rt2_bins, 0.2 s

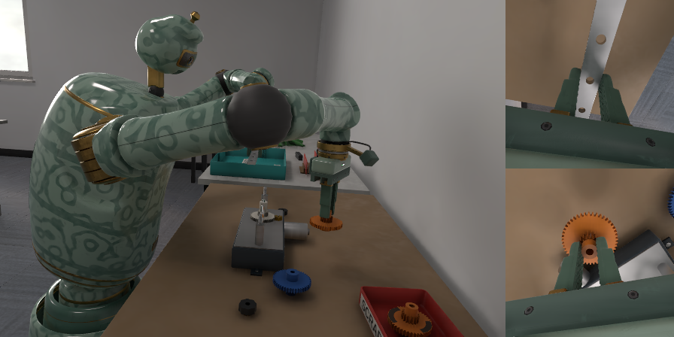R 578 -147 118, 1 -1 -100, -55 -83 0, 18. L 421 212 170, -1 0 -100, -100 9 1, 24. Base. Camera 392 -892 383, 2 97 -23, 100 -1 5

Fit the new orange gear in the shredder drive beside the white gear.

0 96 143 141 128 128 158 255 128 128 128 128 128 128 255 128 128 128
